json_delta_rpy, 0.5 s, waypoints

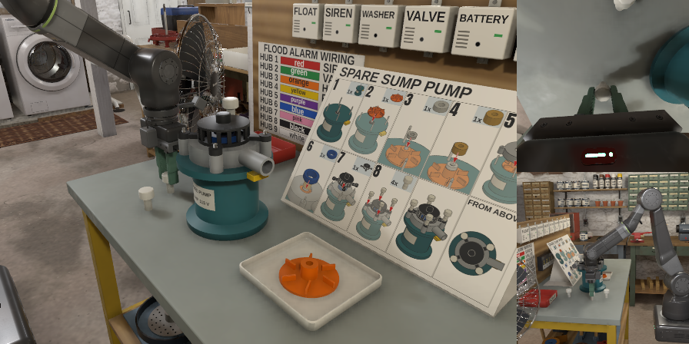R 492 42 40, 0 0 -100, 6 -100 0, 28. Base. Camera 156 -691 396, 57 72 -41, 78 -62 -1

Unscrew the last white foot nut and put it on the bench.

{"arm": {"position": {"x": 0.7, "y": -0.2, "z": 9.7}, "rotation": {"roll": 0.0, "pitch": 0.1, "yaw": 0.1}, "grip": 0.35}, "base": {"forward": 0.0, "left": -0.1, "turn_left": 0.0}}
